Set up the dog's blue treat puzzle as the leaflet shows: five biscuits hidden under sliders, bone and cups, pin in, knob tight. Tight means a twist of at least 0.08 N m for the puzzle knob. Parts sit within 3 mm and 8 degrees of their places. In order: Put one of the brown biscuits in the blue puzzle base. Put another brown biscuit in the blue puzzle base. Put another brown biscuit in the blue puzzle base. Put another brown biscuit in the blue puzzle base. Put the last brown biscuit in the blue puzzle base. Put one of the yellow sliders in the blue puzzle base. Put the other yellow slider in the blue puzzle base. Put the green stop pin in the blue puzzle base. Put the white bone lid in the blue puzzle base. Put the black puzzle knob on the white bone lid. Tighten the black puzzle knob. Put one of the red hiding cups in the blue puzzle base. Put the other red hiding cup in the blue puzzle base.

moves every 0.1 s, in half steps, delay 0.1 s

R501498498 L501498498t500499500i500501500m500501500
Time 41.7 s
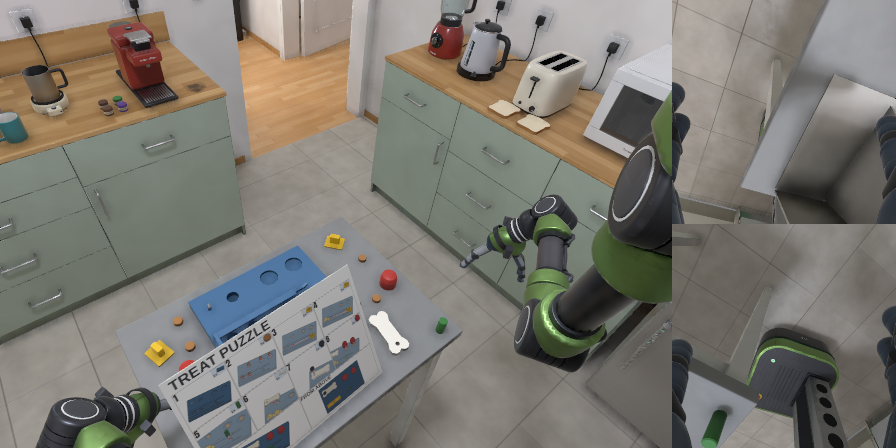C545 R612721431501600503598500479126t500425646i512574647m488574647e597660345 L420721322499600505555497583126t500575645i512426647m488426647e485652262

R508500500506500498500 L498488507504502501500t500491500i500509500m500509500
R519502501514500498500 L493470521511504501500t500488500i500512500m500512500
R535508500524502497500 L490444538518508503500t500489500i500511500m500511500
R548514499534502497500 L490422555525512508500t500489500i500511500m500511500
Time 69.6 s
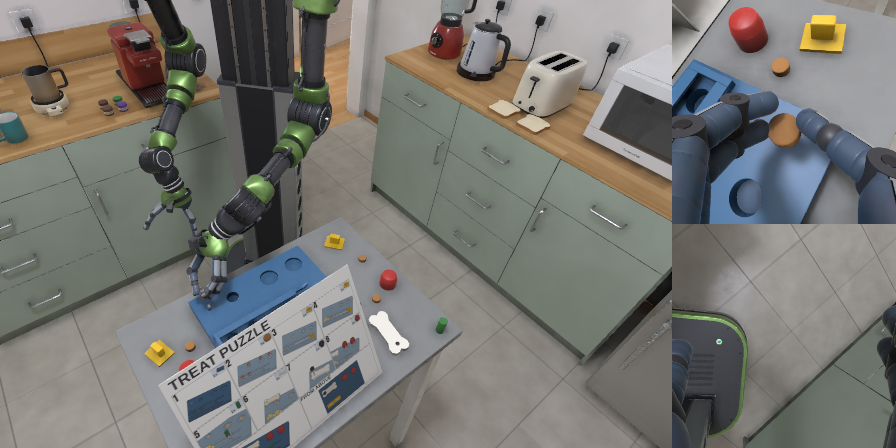C545 R376755491474592472405471494126t500425646i512574647m488574647e387653578 L427721409484565425412525540014t500517645i512488645m488483647e486661517

L575526539499480498500m500508497
L547538526i500502500m500510497
L522534512498494499500t500497499i500500501m500508497
L510524506t500499500i500497501m500506498
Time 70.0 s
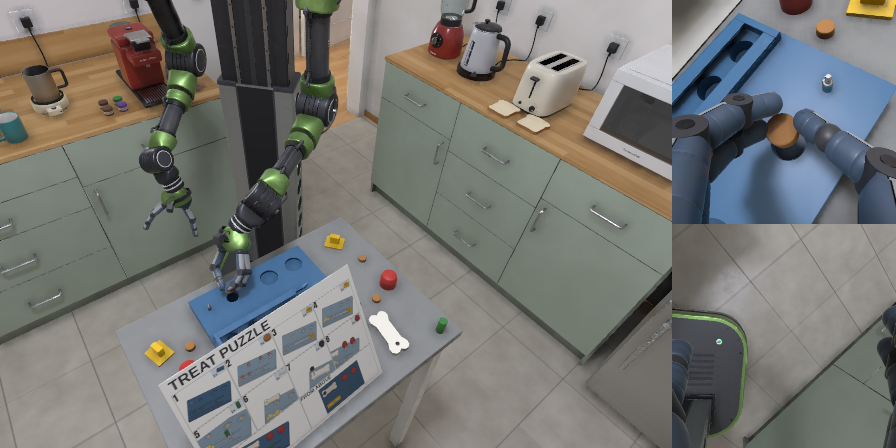C545 R376755491473592472405471494126t500425646i512574647m488574647e387653578 L439725414492565424408525531012t500515644i512490645m488483647e491662528

L504510501500498500500
hold
hold
hold
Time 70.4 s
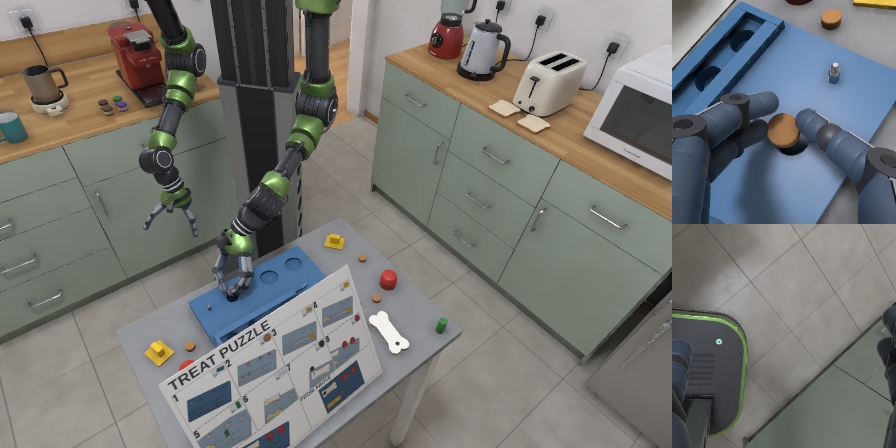C545 R376755491473592472405471494126t500425646i512574647m488574647e387653578 L440728415493564424408525530014t500517645i512488645m488483647e491661528

hold
hold
L498500501
hold
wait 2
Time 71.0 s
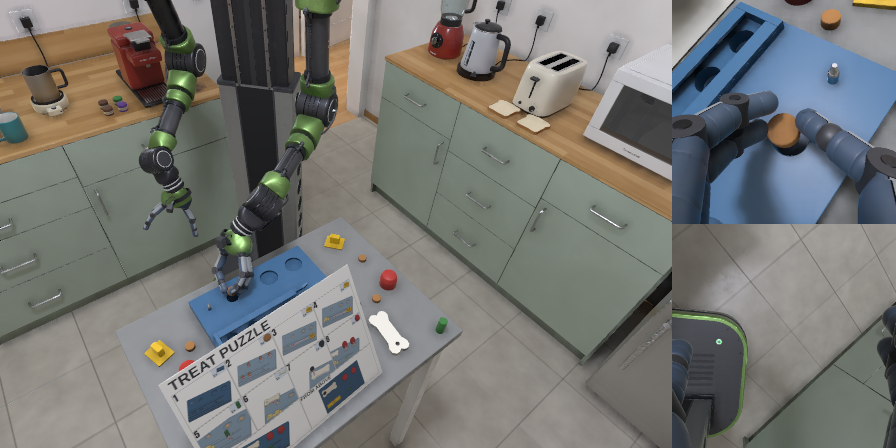C545 R376755491473592472405471494126t500425646i512574647m488574647e387653578 L440728414493564424408525530014t500517645i512487645m488483647e491662528

L498508501
L498516501
L498522501
L500522500m500504499
Lt500499500m500501500
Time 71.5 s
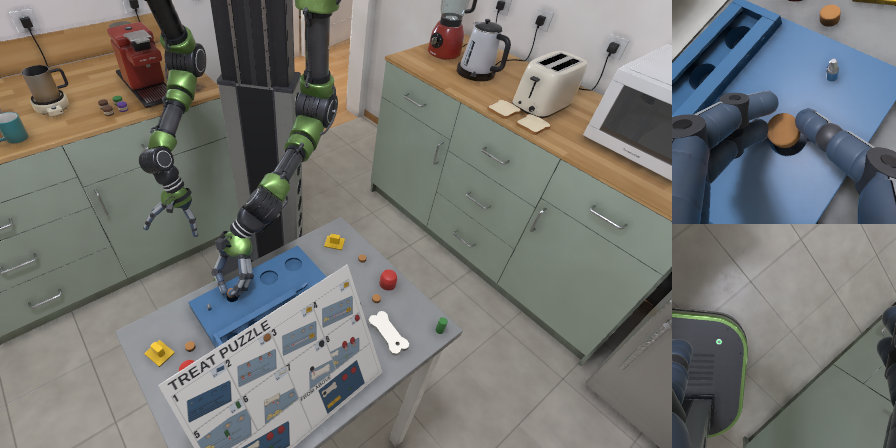C545 R376755491473592472405471494126t500425646i512574647m488574647e387653578 L440730414493564424408525530014t500517645i512487645m488483647e491662527

Lt500501500i500499500m500499500
Lt500502500i500497500m500498500
L501500502t500504500i500496500m500497500
Lt500503500
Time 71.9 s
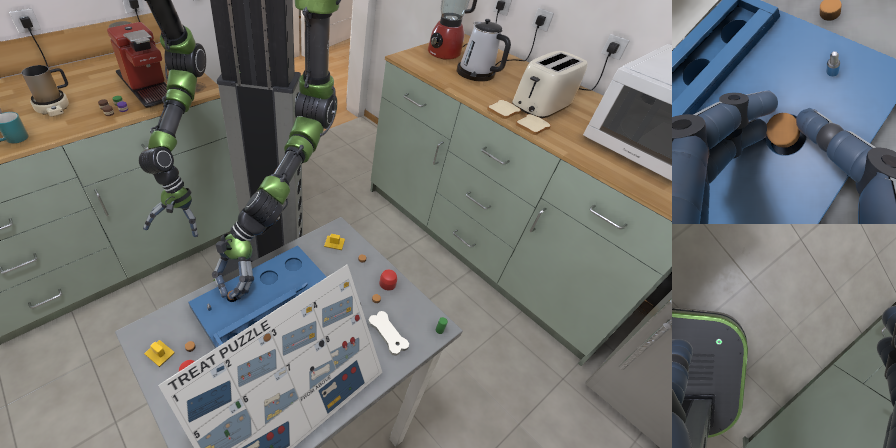C545 R376755491473592472405471494126t500425646i512574647m488574647e387653578 L440732414493564424408525530017t500518645i512487645m488481647e491662526

Li500496501
Li500496501
hold
Lt500501500
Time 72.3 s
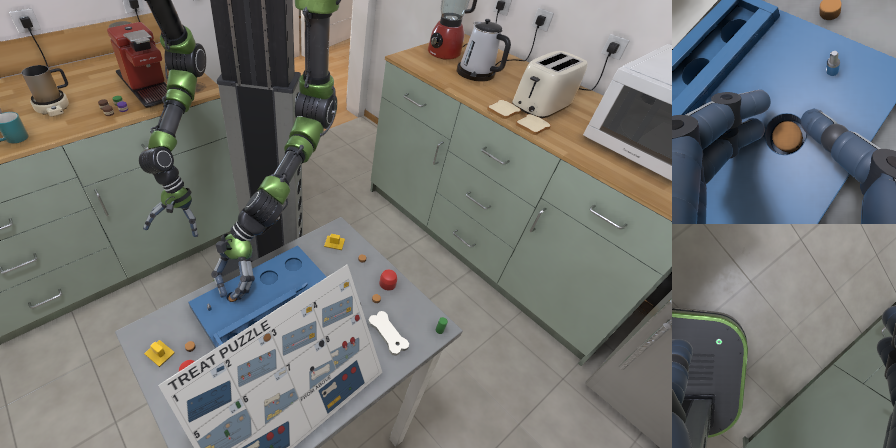C545 R376755491473592472405471494126t500425646i512574647m488574647e387653578 L439732414493564424408525530025t500522645i512480646m488479647e491662526

hold
Li500499500
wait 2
L501484502
L500468500t500503500i500496500m500497499
L497452497
L493450490i500497500
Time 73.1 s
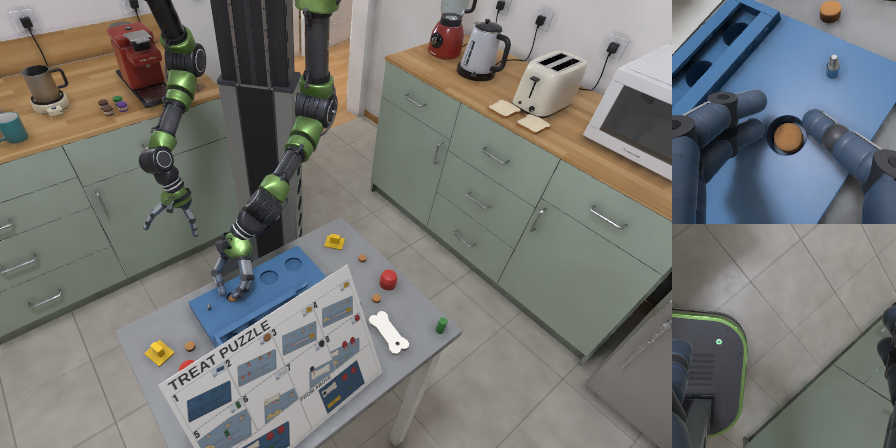C545 R376755491473592472405471494126t500425646i512574647m488574647e387653578 L439730414493564424408525530026t500522645i512479646m488479647e491662527

L478456467m500499500
L463468444
L449488421500502500500
L441506409
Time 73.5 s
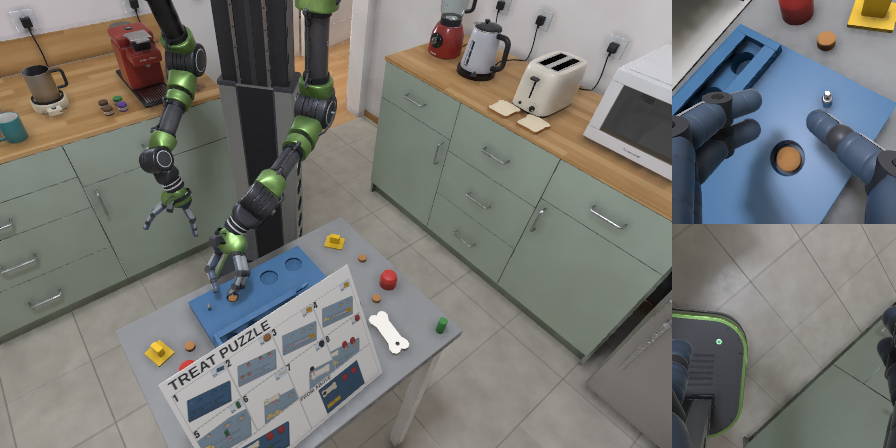C545 R376755491473592472405471494126t500425646i512574647m488574647e387653578 L437722410493564424408525530031t500525645i512477646m488476646e490662524

L437524403
L440536407500502500500
L445546414
L452548424500504500500
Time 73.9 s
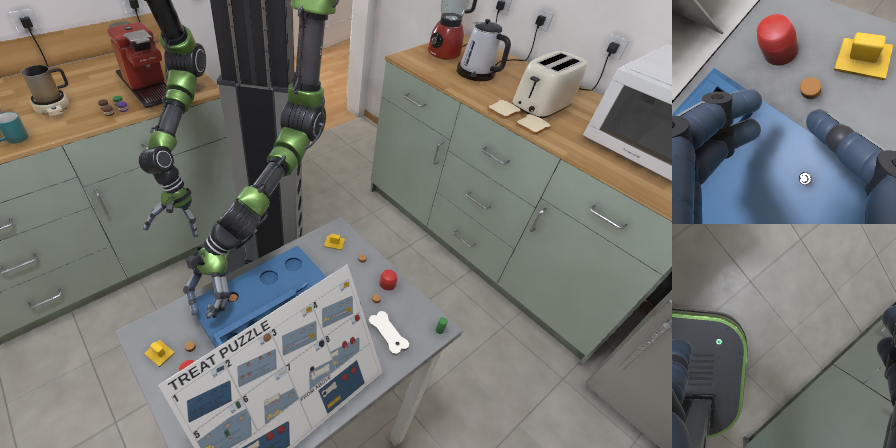C545 R376755491473592472405471494126t500425646i512574647m488574647e387653578 L426726394492564424408525531031t500525645i512476646m488476646e481660506

L464546446
L479540469
L492526488
hold
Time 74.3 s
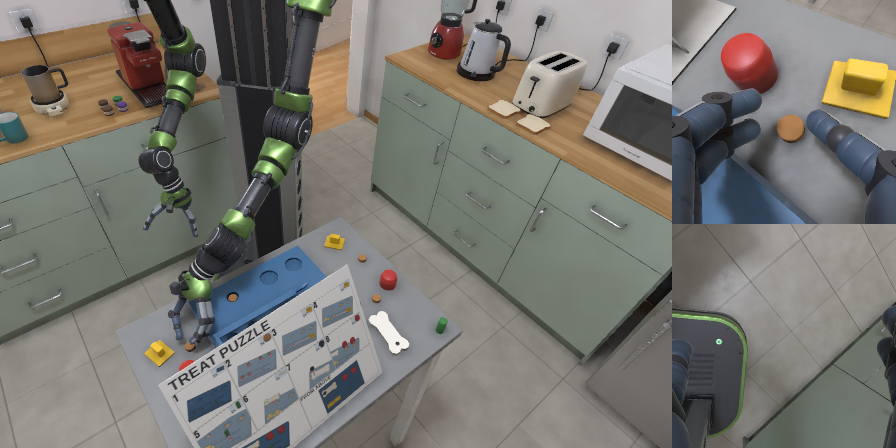C545 R376755491473592472405471494126t500425646i512574647m488574647e387653579 L419734383491564424409526532031t500525645i512476646m488476646e473654489

L501502502
hold
hold
hold
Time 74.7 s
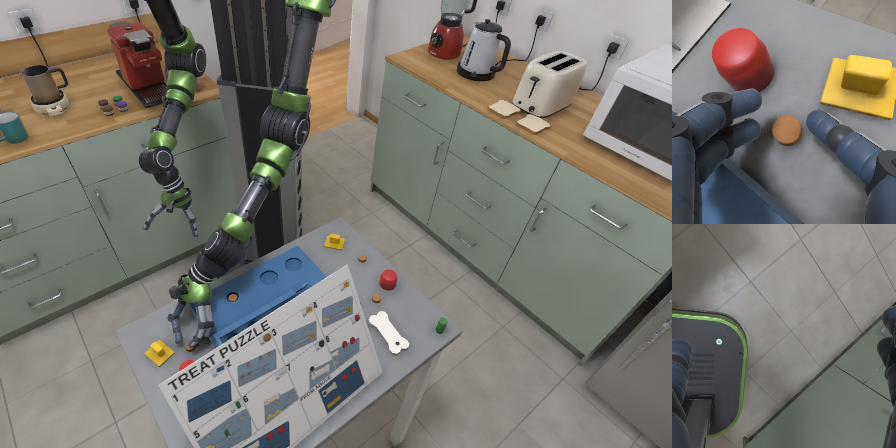C545 R376755491473592472405471494126t500425646i512574647m488574647e387653579 L419735383491564424409525533031t500525645i512476646m488476646e472653488

L501508498
L501518496
L501524496
L501522498t500496500i500504500m500504500
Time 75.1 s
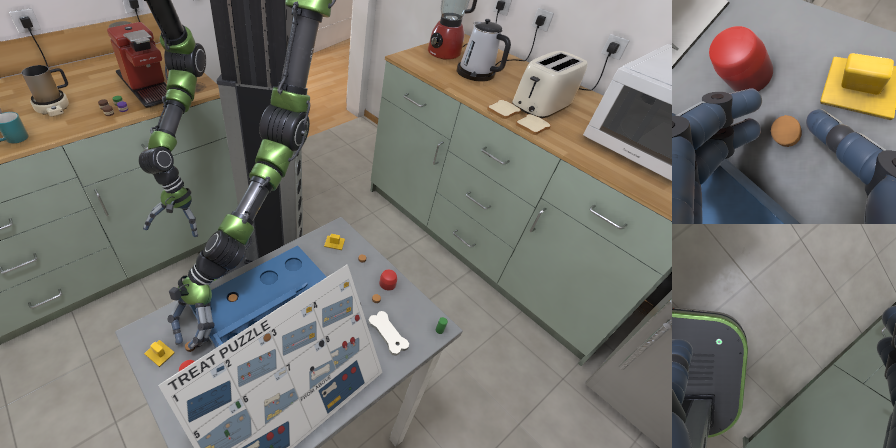C545 R376755491473592472405471494126t500425646i512574647m488574647e387653579 L419737382491564424409525533031t500525645i512476646m488476646e472653486

L501516502i500505500
L501508502t500496500m500504500
Lt500496500i500505500m500504500
Lt500496500i500505500m500504500
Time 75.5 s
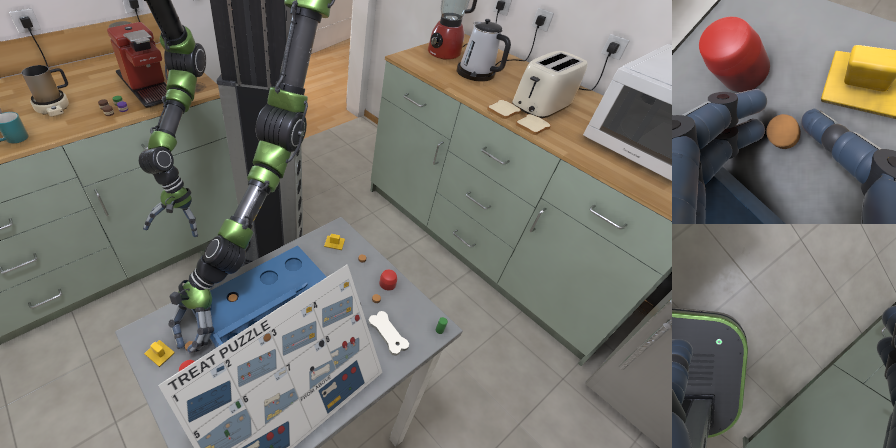C545 R376755491473592472405471494126t500425646i512574647m488574647e387653579 L418740381491564424409525533024t500521645i512480646m488480646e470651483

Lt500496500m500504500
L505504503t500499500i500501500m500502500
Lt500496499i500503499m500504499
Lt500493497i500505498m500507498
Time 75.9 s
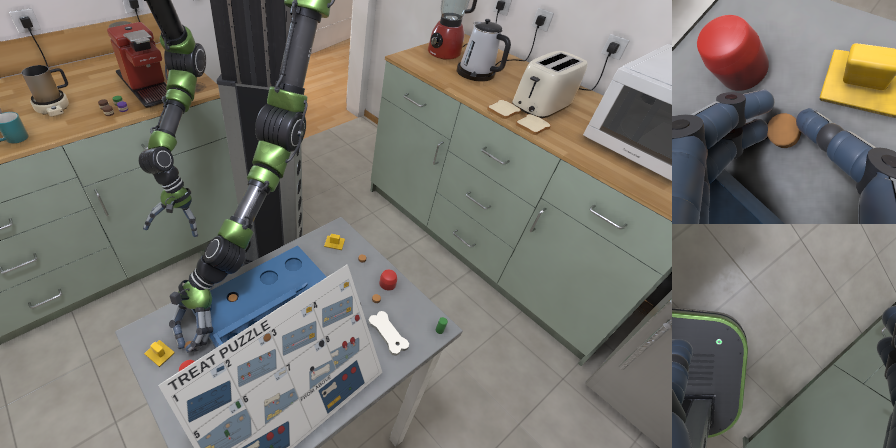C545 R376755491473592472405471494126t500425646i512574647m488574647e387653578 L418740381491564424409525533017t500518645i512485646m488482647e470651483

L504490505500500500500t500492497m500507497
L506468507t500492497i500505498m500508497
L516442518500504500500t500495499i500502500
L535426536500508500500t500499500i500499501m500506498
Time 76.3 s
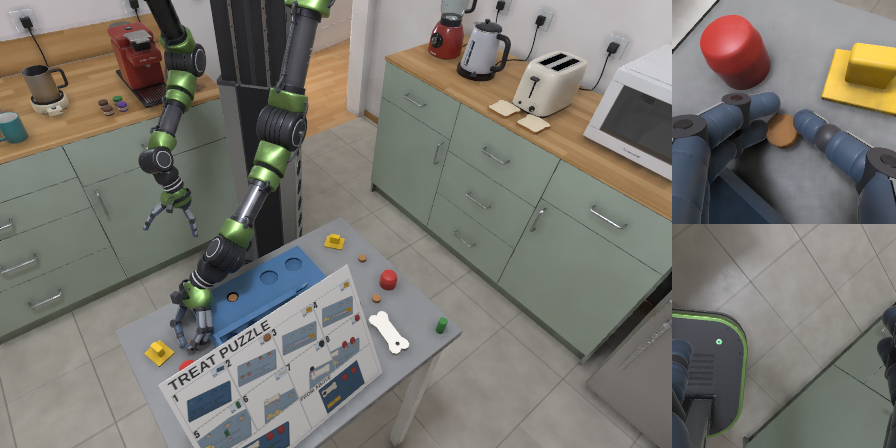C545 R376755491474592472405471494126t500425646i512574647m488574647e387653578 L419739382491564424409525533012t500515644i512489645m488482646e471652485

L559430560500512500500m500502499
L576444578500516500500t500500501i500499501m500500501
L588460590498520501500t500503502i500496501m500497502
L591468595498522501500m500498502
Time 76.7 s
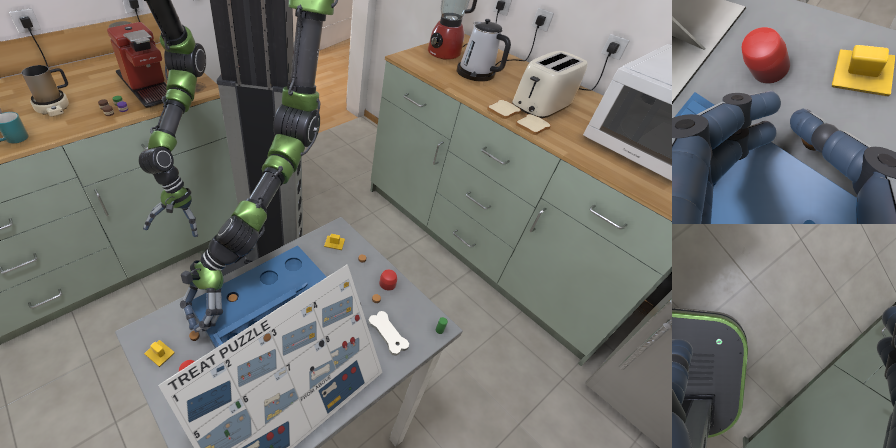C545 R376755491474592472405471494126t500425646i512574647m488574647e387653579 L427727390486565425411525538008t500513644i512489645m488488645e480659501

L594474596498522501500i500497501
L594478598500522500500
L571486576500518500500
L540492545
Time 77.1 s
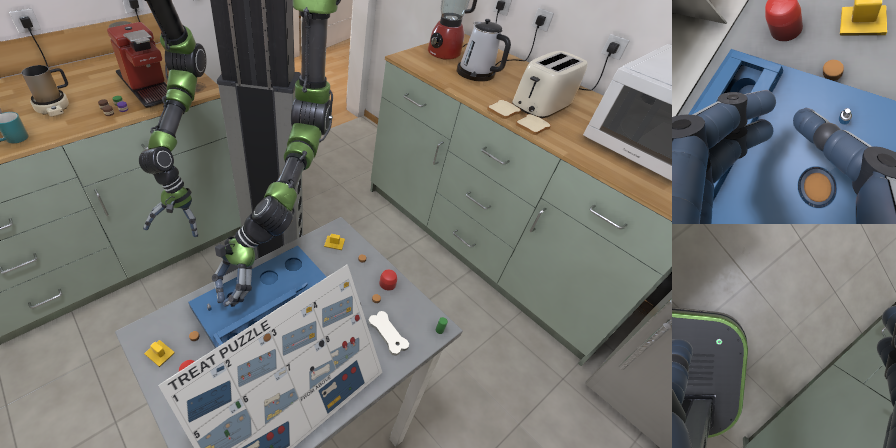C545 R376755491473592472405471494126t500425646i512574647m488574647e387653578 L444722408475565428417525551013t500515645i512485647m488485647e489662523

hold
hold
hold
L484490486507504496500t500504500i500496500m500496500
